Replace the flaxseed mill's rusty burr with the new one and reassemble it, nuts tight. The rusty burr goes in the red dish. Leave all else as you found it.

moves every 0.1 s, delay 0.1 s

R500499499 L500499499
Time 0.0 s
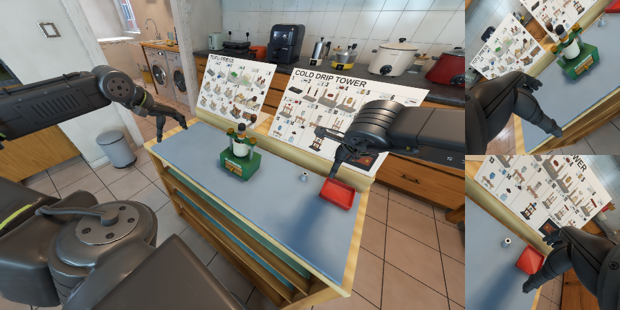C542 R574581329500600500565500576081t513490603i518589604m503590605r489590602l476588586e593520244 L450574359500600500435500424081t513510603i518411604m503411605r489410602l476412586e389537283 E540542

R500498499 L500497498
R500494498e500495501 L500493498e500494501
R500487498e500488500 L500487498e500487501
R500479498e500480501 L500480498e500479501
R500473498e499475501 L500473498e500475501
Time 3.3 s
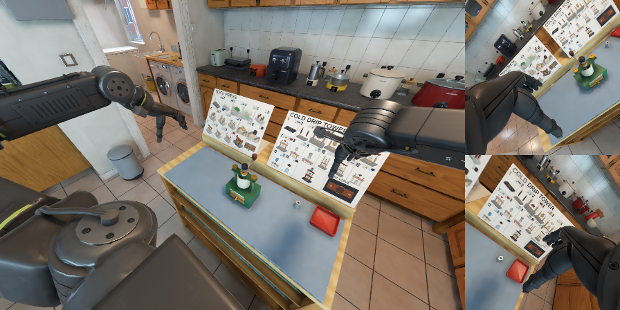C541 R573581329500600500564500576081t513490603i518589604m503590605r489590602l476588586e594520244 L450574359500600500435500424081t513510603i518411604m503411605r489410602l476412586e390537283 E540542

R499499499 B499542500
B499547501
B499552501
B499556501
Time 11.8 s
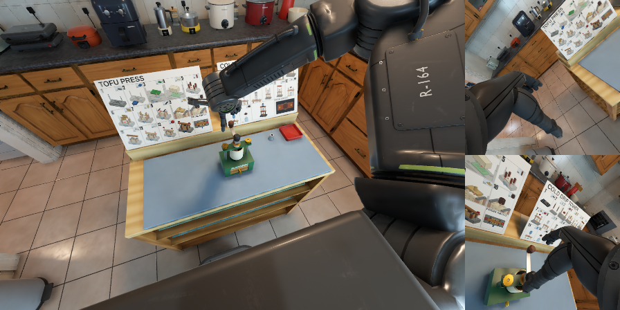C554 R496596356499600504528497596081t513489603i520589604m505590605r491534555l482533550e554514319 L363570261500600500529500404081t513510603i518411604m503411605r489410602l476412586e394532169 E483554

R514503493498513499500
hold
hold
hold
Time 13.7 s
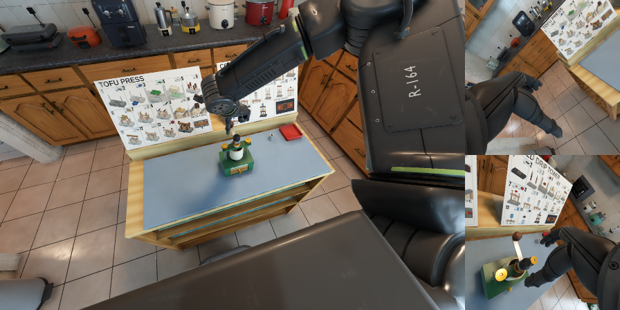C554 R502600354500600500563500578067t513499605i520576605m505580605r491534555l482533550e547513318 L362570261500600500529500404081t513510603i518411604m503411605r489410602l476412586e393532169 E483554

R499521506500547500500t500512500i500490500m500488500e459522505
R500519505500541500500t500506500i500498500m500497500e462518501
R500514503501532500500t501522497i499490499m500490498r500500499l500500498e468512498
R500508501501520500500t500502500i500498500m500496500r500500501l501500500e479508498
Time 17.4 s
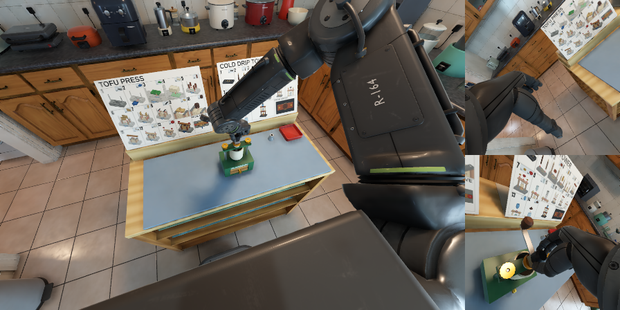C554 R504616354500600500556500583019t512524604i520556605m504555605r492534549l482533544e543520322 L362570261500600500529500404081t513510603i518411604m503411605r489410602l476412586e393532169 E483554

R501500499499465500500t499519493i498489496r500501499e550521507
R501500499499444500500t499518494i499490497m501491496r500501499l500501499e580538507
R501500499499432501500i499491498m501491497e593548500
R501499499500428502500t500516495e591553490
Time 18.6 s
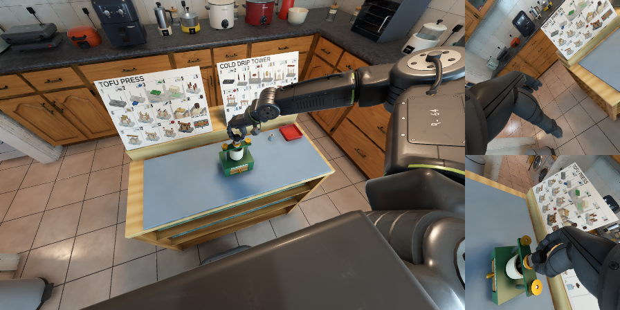C554 R504616354502600499408502540020t510523604i521555605m506556605r492536547l482535542e587541317 L363570261500600500529500404081t513510603i518411604m503411605r489410602l476412586e394532169 E483554

R501499499500440501500
R500499498499432501500
R500499498499427501500e455520519
R500499498499432501500e446509521
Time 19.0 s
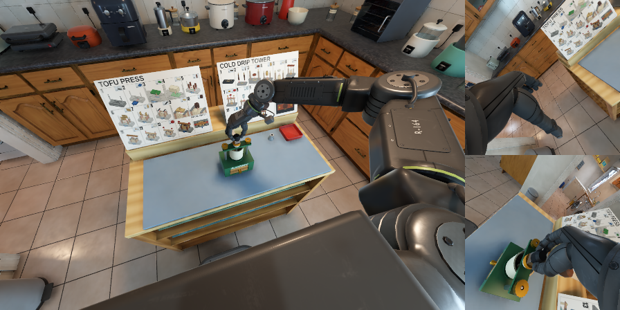C554 R504616354502600500403502476020t512523605i521555605m506556605r492536547l482535542e583552320 L362570261500600500529500404081t513510603i518411604m503411605r489410602l476412586e393532169 E483554

R500499498499441501500t503517495m499492497e447493517
R499500497499451500500e444474514 Le499499501
R500500496500458500500e437454511
R501499498501471499500i498493498m500495498e448456505
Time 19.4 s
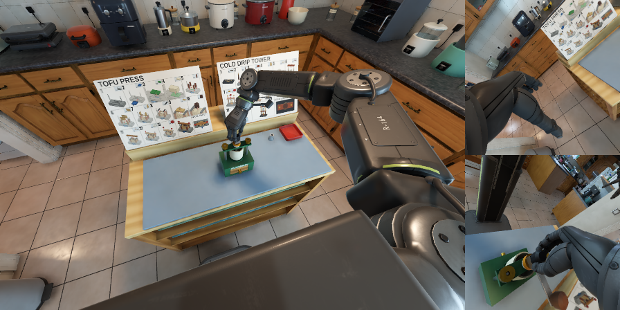C554 R504616353499600499442499418020t512522605i521554605m505554605r492536547l482535542e566552325 L363570261500600500529500404081t513510603i518411604m503411605r489410602l476412586e394532168 E483554

R502498499501484499500
hold
Rt500520494i499494498m500497499
hold
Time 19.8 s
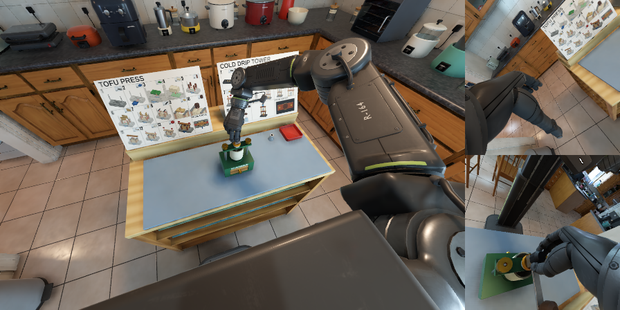C554 R504616353499600499465499406020t514521605i520554605m505553605r492536547l482535542e554541327 L363570261500600500529500404081t513510603i518411604m503411605r489410602l476412586e394532168 E483554

R502499499
Rt499519494
hold
Rt499510498i500496499m500497499
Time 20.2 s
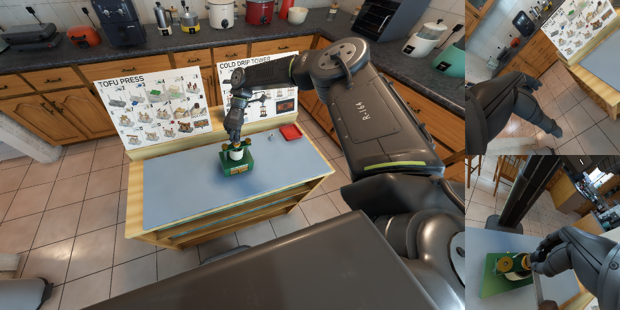C554 R503616353499600499465499406020t514522605i520555605m505554605r492536547l482535542e553541327 L363570261500600500529500404081t513510603i518411604m503411605r489410602l476412586e394532168 E483554

R502499498501501499500t500501500i500499500m500499500
R502499498501505499500t500499500i500501500m500501500e507503500
R502499499501513499500t500499500i500502500m500502500
R502500499500526499500t500499500i500503500m500503500e530509497
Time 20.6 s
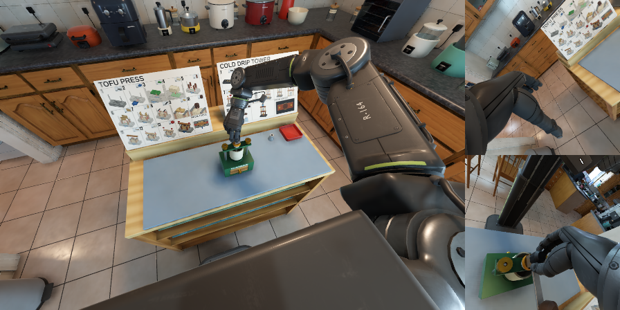C554 R503616353500600500464500407023t514520605i520556606m505554605r492536547l482535542e554541327 L363570261500600500529500404081t513510603i518411604m503411605r489410602l476412586e394533168 E483554

R503501499500543500500t500499500i500503500m500503500e547513494
R503501499500557500500t500495499i500506500m500507500r500499502l500499501e562518488
R503499500501566500500r500498505l501498504e566514482
R502498500501569501500t499498500r500499504l500499503
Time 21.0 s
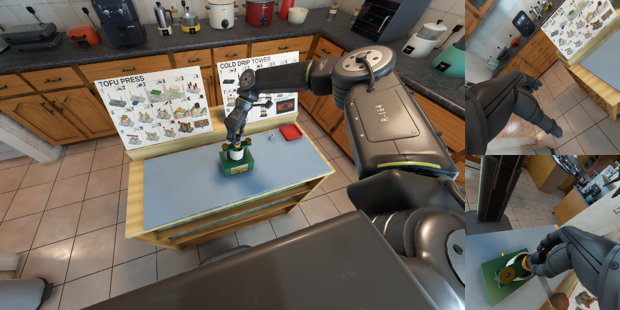C554 R504616353501600500430501429029t514517605i520559605m505558605r492536547l482535543e567544325 L363570261500600500529500404081t513510603i518411604m503411605r489410602l476412586e394533168 E483554

R501497500501570501500t499500500r500498504l501499505
R500498499501564502500r500500504
R499498498501552502500l500499503
R499498498501539502500r500500503
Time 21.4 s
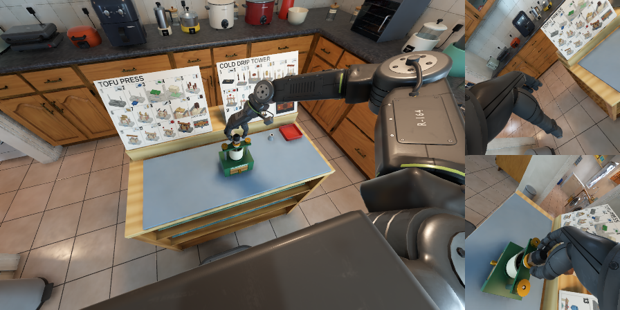C554 R504616354502600500400502500035t513515605i520563605m505563605r492533553l482533548e582542319 L362569261500600500529500404081t513510603i518411604m503411605r489410602l476412586e393533169 E483554

R500498499501531501500l500500501e481457498
R502499498500528501500e482468499
R501500496499532500500e501497499
R500500497499541500500l500500501e517530500
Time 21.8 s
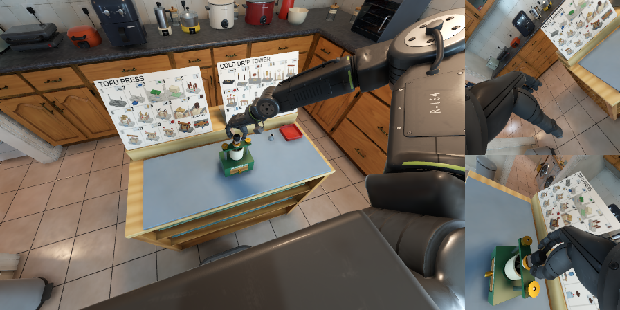C554 R504616354501600500409501540035t513515604i520563605m505563605r492533555l482533549e579528318 L363570261500600500529500404081t513510603i518411604m503411605r489410602l476412586e393533169 E483554

R501498501501551500500e520546502
R502497504503560501500
R502497504503565501500
R500498501502569501500e464508517
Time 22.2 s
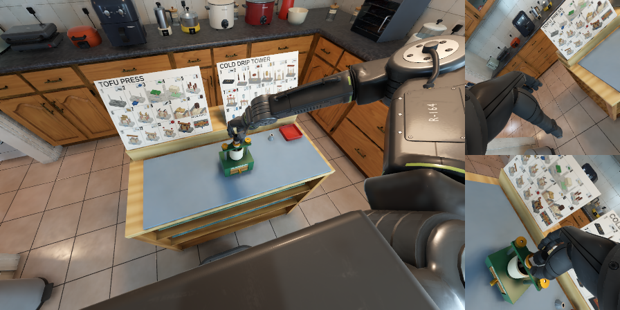C554 R504617353502600498441502581035t513515604i520563605m505563605r492533556l482533550e583539319 L362570261500600500529500404081t513510603i518411604m503411605r489410602l476412586e393533169 E483554

R499499500501570500500e444490519
R500499498501570499500e428471516
R501499499501569498500e419463510
R502498499501570498500e416462502
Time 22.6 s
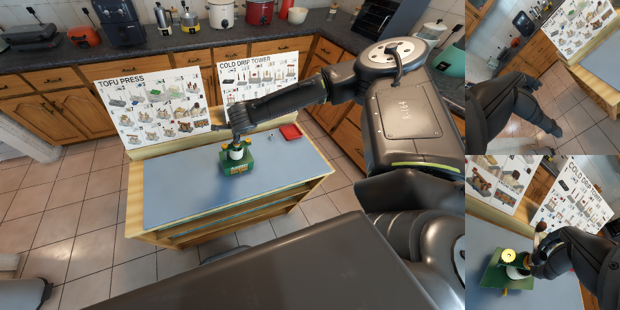C554 R503616354499600498516502599035t513515604i520563605m505563605r492533556l482533550e568538324 L363570261500600500529500404081t513510603i518411604m503411605r489410602l476412586e393533169 E483554

R502498499501570498500e419468495
R502498499500570498500e426478491
R501497499500566499500e437487489
R500497500500548499500e456494491
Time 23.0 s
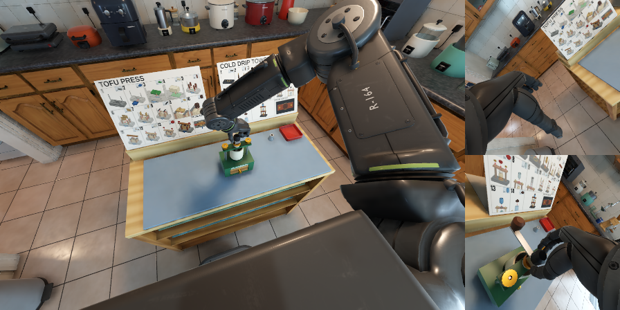C554 R504616354500600500582500557035t513515604i520563605m505563605r492533556l482533550e543527324 L363570261500600500529500404081t513510603i518411604m503411605r489410602l476412586e394533169 E483554

hold
hold
R501499499500502500500
hold
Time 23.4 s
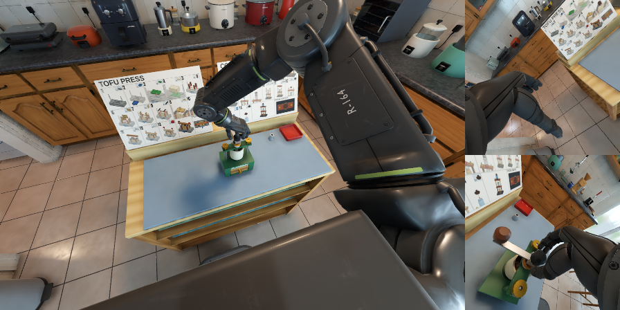C554 R504616354500600500598500519035t513515604i520563605m505563605r492533556l482533550e533525322 L363570261500600500529500404081t513510603i518411604m503411605r489410602l476412586e394532169 E483554

R501500499
R501500499
Rt500505500i500495500m500495500
hold
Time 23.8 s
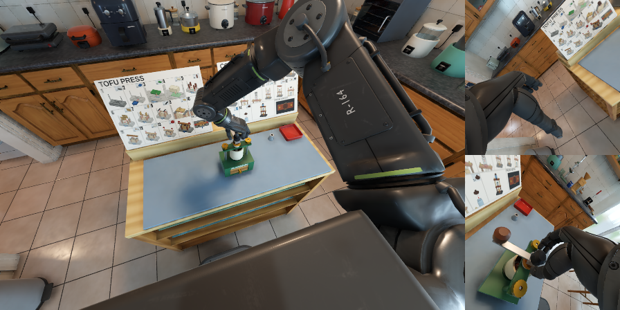C554 R504616354500600500598500519035t513515604i520563605m505563605r492533556l482533550e532525322 L363570261500600500529500404081t513510603i518411604m503411605r489410602l476412586e394533169 E483554

R502500499500499500500t500505500i500495500m500495500
Rt500504500i500494500m500495500
R501500499500498500500t500504500i500495500m500495500
Rt500499500i500494500m500495500
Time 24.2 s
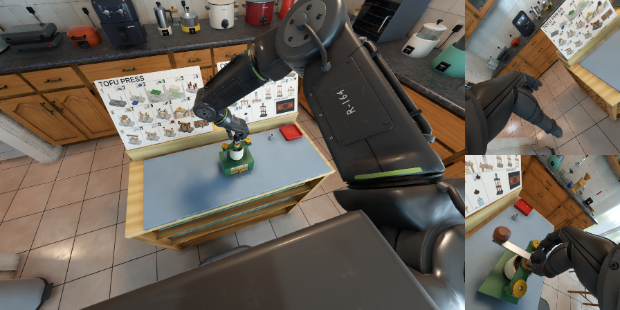C554 R504616354501600500598499520024t513520605i520557606m505557605r492533556l482533550e532525322 L363570261500600500529500404081t513510603i518411604m503411605r489410602l476412586e394533169 E483554

R501500499500495500500t500503499i500498499m500498499
R501500499500490500500t500509498i499495498m500496498r500501498l500500498
R501500500500476500500t501516496i499493498m500494497r500500497
R501499500500458500500t501516496i499492498l501500498e518488499
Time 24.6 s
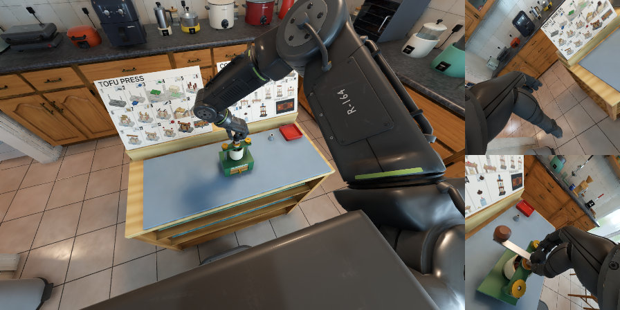C554 R504616354501600500597499525022t513520604i520555605m505555605r492534555l482533550e532525322 L363570261500600500529500404081t513510603i518411604m503411605r489410602l476412586e394533169 E483554

R501499500500443501500t500513497i499493498r500500498l501501498
R501499499499434501500t501514496i499492498m500493497r500500498e544491502
R501500498499431501500t501515496r500500498l500500498e563506506
R501500498499430500500r500500498l500500498e580524507
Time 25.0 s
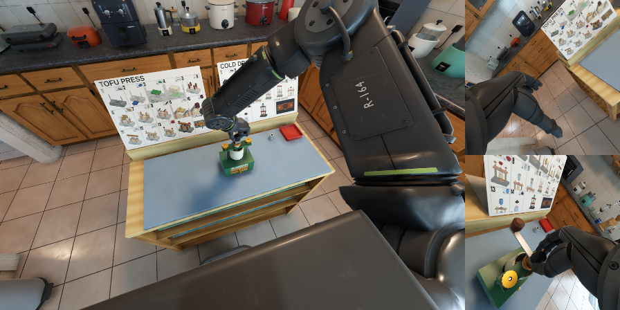C554 R504616354501600500569500573020t513522604i520554605m505555605r492534552l483534547e541521322 L363570261500600500529500404081t513510603i518411604m503411605r489410602l476412586e394533169 E483554

R501500498500430501500r500500498e589538503
R501499499500431501500e589546495
R501499499500431501500r499500498l500500498e583548487
R501499499500431501500e570542482
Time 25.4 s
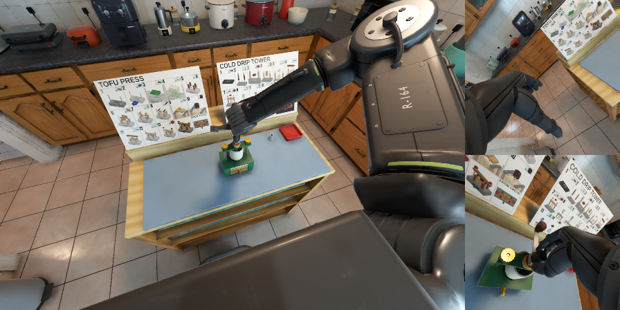C554 R503616353501600499495501600020t513523604i521555606m505555605r492534550l482534545e567530322 L362570261500600500529500404081t513510603i518411604m503411605r489410602l476412586e393533168 E483554

R502500499500434501500
R502500499500442502500
R502499499500450502500r500501499l500501499e507493495
R501499500500454502500e506508498
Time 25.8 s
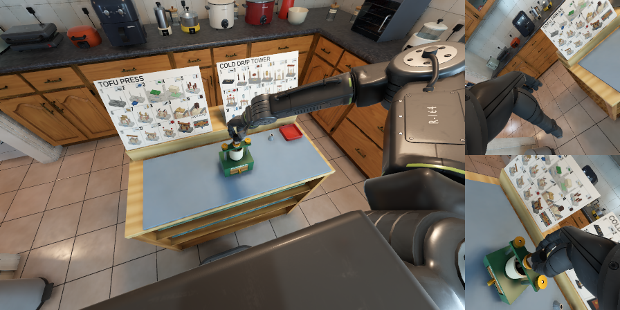C554 R504616353502600499427502568020t512523604i521555606m505556605r491533548l482534544e584539318 L362570261500600500529500404081t513510603i518411604m503411605r489410602l476412586e393533168 E483554

R501499500500455501500
R501499500499453501500
R501499499499448501500
R501499499499441502500i498491497r500501500
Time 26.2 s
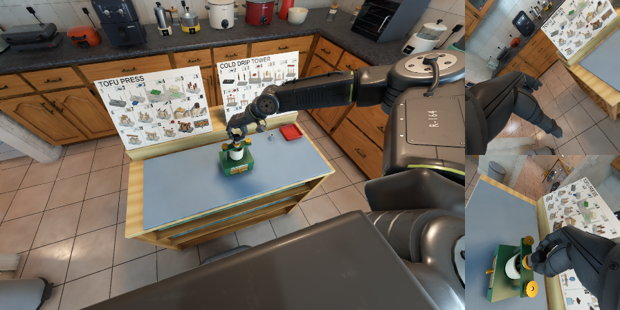C554 R504616354502600500402502522020t513523604i521555606m505555605r492534547l482535543e586543318 L363570261500600500529500404081t513510603i518411604m503411605r489410602l476412586e394533169 E483554

R501499499499435502500
R501499499499431502500e455520519
R500499499499435501500e449508518
R500499498500444501500e448494517
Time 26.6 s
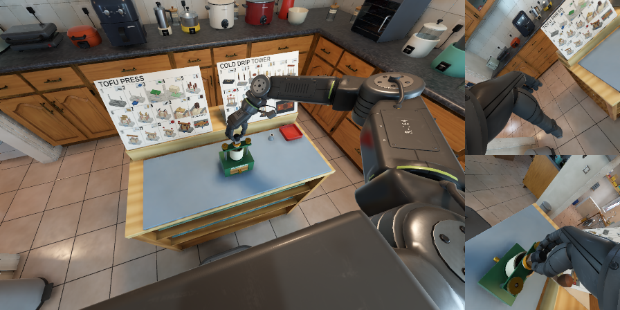C554 R504616354501600500412501453020t513523604i520555605m505555605r492535547l482535543e578553322 L363570261500600500529500404081t513510603i518411604m503411605r489410602l476412586e394533168 E483554

R500499497500452500500e445473513 Le499497502
R500499498500459500500e438455509
R501499499501472499500i499493498m500494498r500501499e449459505
R502498501
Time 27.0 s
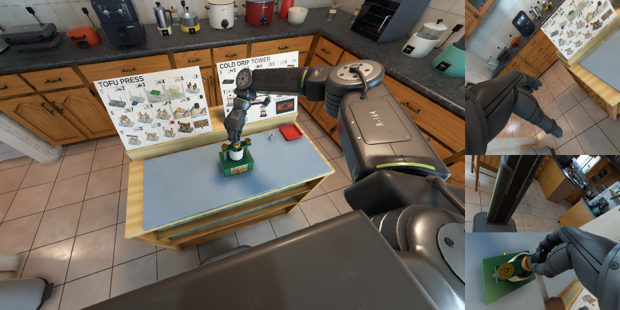C554 R503616353499600499454498411020t513520605i520553605m505553604r492535547l482535543e560547326 L363570261500600500529500404081t513510603i518411604m503411605r489410602l476412586e393532168 E483554

hold
R502499500
hold
hold
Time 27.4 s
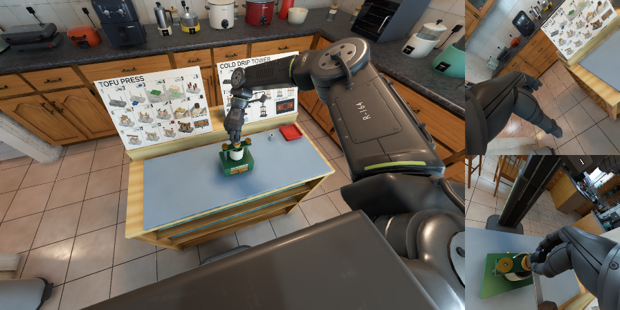C554 R504616354500600499466499406020t514521605i520554605m505554605r492536547l482535543e553541327 L363570261500600500529500404081t513510603i518411604m503411605r489410602l476412586e394532168 E483554

R502499499500501500500t500511497i499495499m500496499
R502499499500503500500t500503500i500498500m500499500
R502499499500510500500t500499500i500501500m500501500e510503500
R502499499500519500500t500498500e523507498
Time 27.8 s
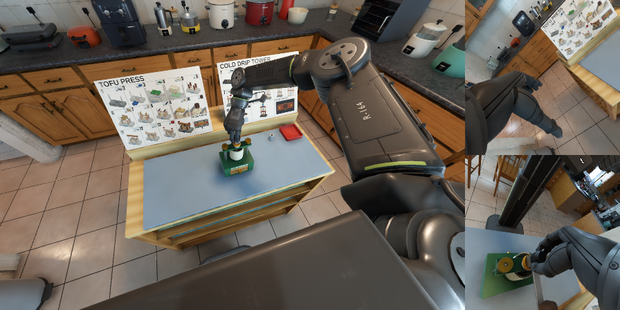C554 R504616354500600500464500407021t514521605i520554606m505554605r492536547l482535543e554541327 L363570261500600500529500404081t513510603i518411604m503411605r489410602l476412586e394532168 E483554

R502500499500536500500t500498500i500502500m500502500e542512495
R502500499500552500500t500498500i500503500m500502500e558516490
R502500500501563500500t500495500i500507500m500507500r500500501l500500501e566517484
R502499500501568500500t499497500r500499503l500499503
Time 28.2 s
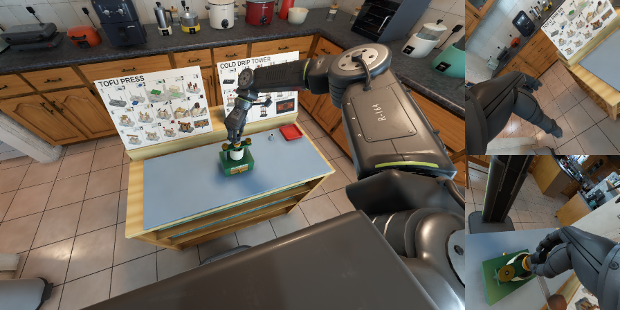C554 R504616353501600500435500424026t514518605i520557606m505557606r492536547l482535543e565544326 L363570261500600500529500404081t513510603i518411604m503411605r489410602l476412586e394532168 E483554

R501498500501570501500r500498506
R500498499501568501500r500500504l501499505
R499497498501557502500r500500502l500500503e515468488
R499497498501543503500r500500502
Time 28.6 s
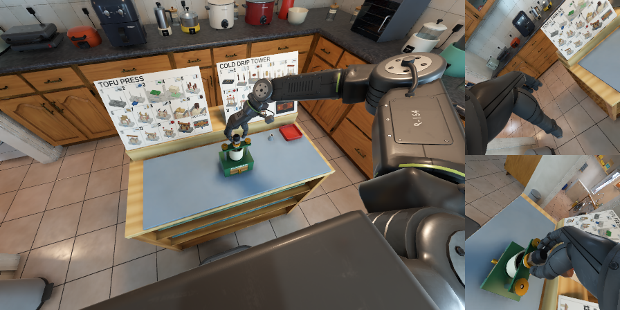C554 R504617354503600500400503493035t513515605i520562606m505563605r492534552l482534546e581542320 L362570261500600500529500404081t513510603i518411604m503411605r489410602l476412586e393532169 E483554

R499498498501533502500l500500501
R501499499500528501500l500500501e479461499
R502500497499528500500r500500502e488477499
R501500496499536500500l500500501e511514499
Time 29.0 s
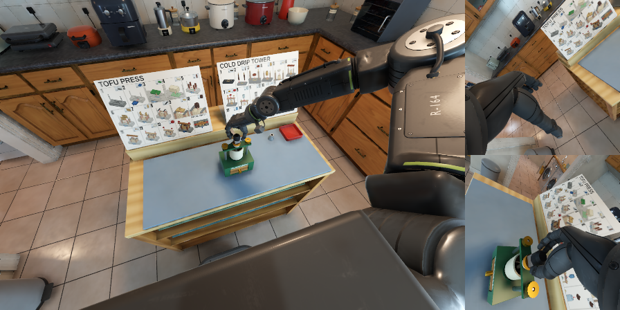C554 R504616354501600500407501537035t513515605i520563606m505563605r492534553l482533549e579529318 L362570261500600500529500404081t513510603i518411604m503411605r489410602l476412586e393532169 E483554

R500499498500545500500r500499502l501499501e523540500
R501498503502556501500
R502497505503563501500
R501498503503568501500e471517516
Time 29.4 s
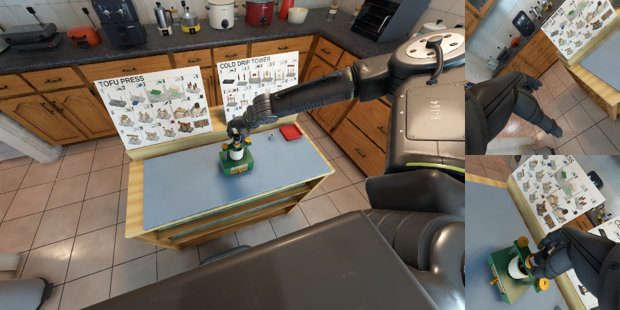C554 R504616353502600498434503575035t513515605i520563606m505563605r492534556l482533550e583537318 L363570261500600500529500404081t513510603i518411604m503411605r489410602l476412586e393532169 E483554

R500498501502569500500e452502519
R499499499501570499500e437481518
R500500498501569499500e424468513
R501499499501570498500e417462506
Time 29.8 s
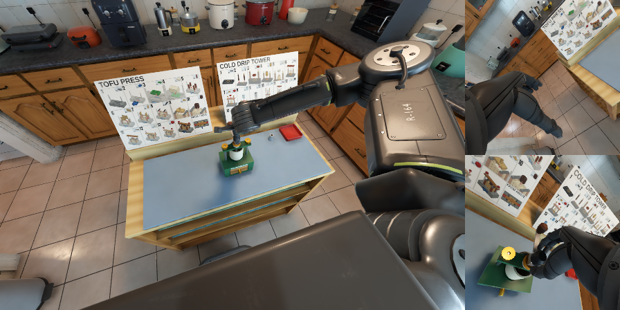C554 R504616354499600499506501600035t513515605i520563606m505563605r492533556l482533550e571539324 L362570261500600500529500404081t513510603i518411604m503411605r489410602l476412586e393532169 E483554

R502498499501570498500e417464498
R502497500500570498500e423472492
R502497499500570498500e431482489
R500497499500558499500e447491490
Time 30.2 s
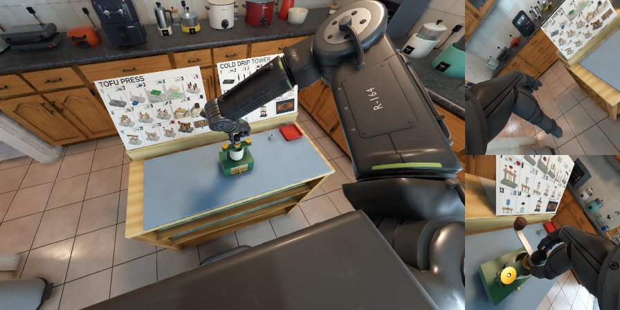C554 R504617354500600500576501565035t513515605i520563606m505563605r492533556l482533550e546528324 L363570261500600500529500404081t513510603i518411604m503411605r489410602l476412586e394532169 E483554

R499497499501537500500
hold
R501499500500505500500
hold
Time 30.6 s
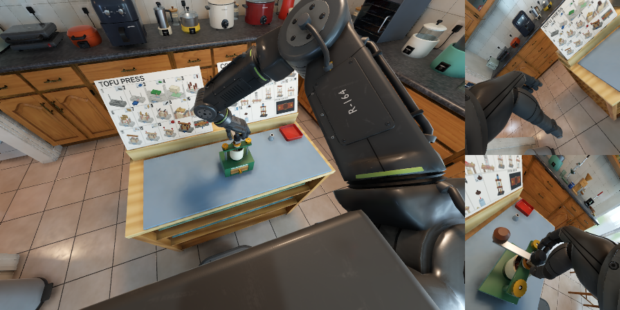C554 R504616354500600500598500519035t513515605i520563606m505563605r492533556l482533550e533525322 L363570261500600500529500404081t513510603i518411604m503411605r489410602l476412586e394532169 E483554

hold
hold
R501500499500499500500t500504500i500497500m500497500
Rt500506500i500494500m500495500
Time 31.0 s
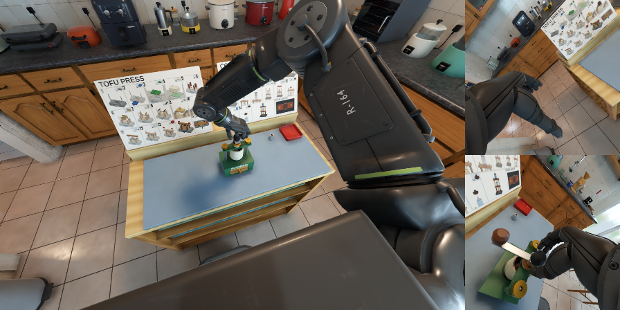C554 R504616354500600500598500518035t513515605i520563606m505563605r492533556l482533550e533526322 L363570261500600500529500404081t513510603i518411604m503411605r489410602l476412586e394532169 E483554

R502499499500498500500m500495500
R502499499t500505500i500494500m500495500
R501499499500498500500t500505500i500494500m500495500
R501500499500497500500t500501500i499496500m500495500
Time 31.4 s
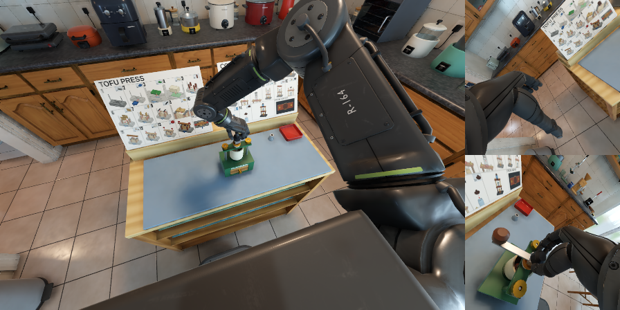C554 R504616354500600500598500520024t513521605i520557606m505557605r492533556l482533550e533525322 L363570261500600500529500404081t513510603i518411604m503411605r489410602l476412586e394532169 E483554

R501500499500493500500t500504499i499497499m500498499
R501500499500485500500t500509497i499495498m500496498r500501498l500500499e501492497
R501500499500468500500t501515495i499492497m500494497r500500497l500500498
R501499500500450500500t500516495m500493497e523487499
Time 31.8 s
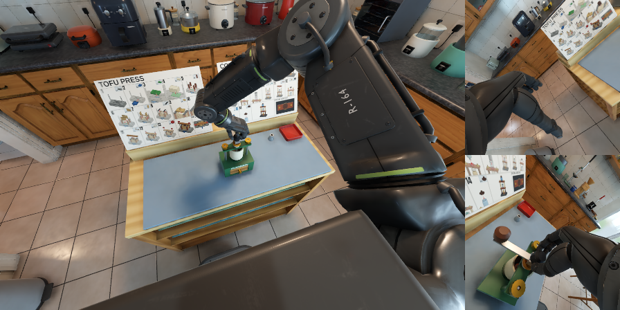C554 R504616354501600500596499527021t514521605i520555606m505556605r492534555l482533550e533525322 L363570261500600500529500404081t513510603i518411604m503411605r489410602l476412586e394532169 E483554

R502499499500437501500i499492498r500500498l501500498
R502499499499432501500r500500498l501501498e556499505
R501499498499430501500r500500498e572515507
R501499498499430501500r500500498l500500498e587533506
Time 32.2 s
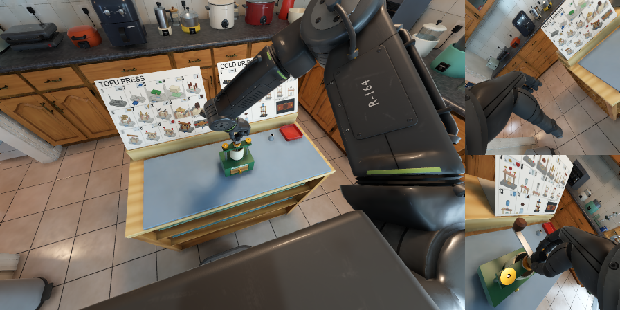C554 R504616354501600500561500579020t514522604i521555605m505555605r492534552l483533547e543520322 L363570261500600500529500404081t513510603i518411604m503411605r489410602l476412586e394532169 E483554

R501499499500430501500e591543499
R501499499501431501500t500514496r500500498l500500498e586547491
R501499499501431501500e576547484
R502499499500432501500e559535482
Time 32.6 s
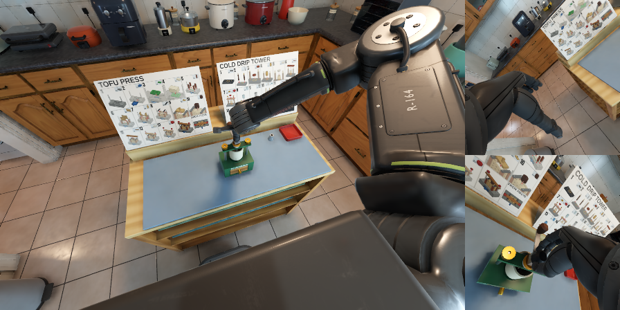C554 R503616353501600499485502599020t513523604i521555605m505556605r492534550l482533545e571532322 L362570261500600500529500404081t513510603i518411604m503411605r489410602l476412586e393532168 E483554

R502499499500438502500r500501498l500501499
R502499499500445502500
R502499500500452502500e504496497
R501499501500454501500e504515500
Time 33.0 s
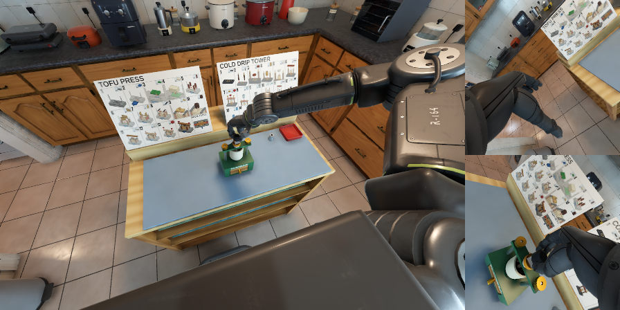C554 R504616353502600499422502563019t513524604i521555605m505556605r492534548l482534544e585539317 L362570261500600500529500404081t513510603i518411604m503411605r489410602l476412586e393532168 E483554

R501499501500453501500m500491497r499501499l500501499
R501499500499450501500
R501499500499443502500
R501499499499436502500e472527515
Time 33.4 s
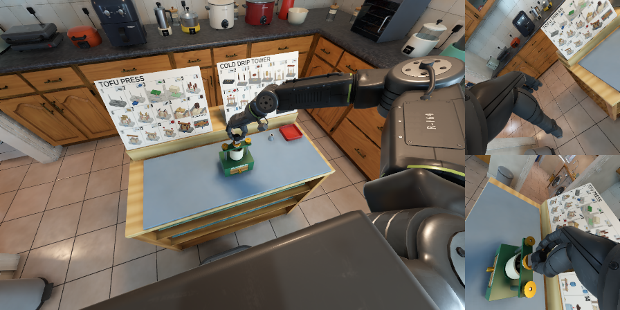C554 R504616354502600500401502514019t514523604i521555605m505556605r492535547l482535543e586545318 L363570261500600500529500404081t513510603i518411604m503411605r489410602l476412586e394532169 E483554

R501499499499432502500
R501498499499432501500e449512520
R501499499499440501500e448502518
R500499498499449500500e446483515 Le499500501
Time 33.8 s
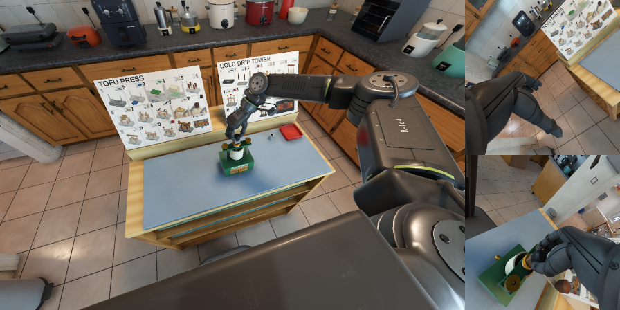C554 R504616354500600501418501443019t514523604i521555606m505556605r491535547l482535543e576553323 L363570261500600500529500404081t513510603i518411604m503411605r489410602l476412586e394532169 E483554

R500500497499456500500e438461512
R501498499500467499500t499515496m500494498r500501500e444456506
hold
hold
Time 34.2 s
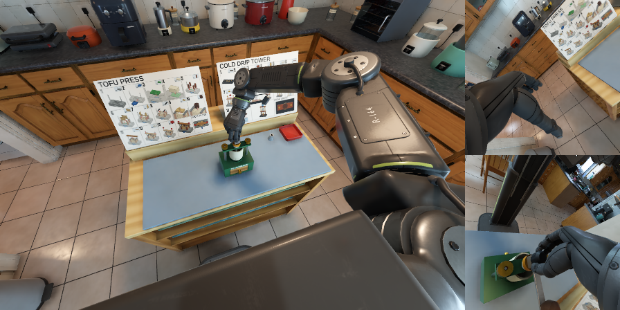C554 R503616353499600499459499409019t513521604i520553605m505554604r491535547l482535543e557544327 L363570261500600500529500404081t513510603i518411604m503411605r489410602l476412586e393532168 E483554

hold
hold
hold
Rt499511497i499495498m500496498
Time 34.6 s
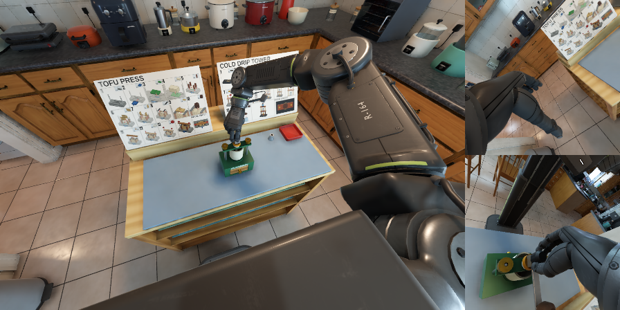C554 R504616353500600500465499406019t513522604i521554605m505555605r491536547l482535543e554541327 L363570261500600500529500404081t513510603i518411604m503411605r489410602l476412586e394532168 E483554

R501499499500503499500t500503500i500498500m500499500
R501499499500509500500t500499500i500501500m500501500e508502500
R501499499500519500500t500498500i500501500e520505499
R502500499500536500500t500498500i500502500m500502500e540511496
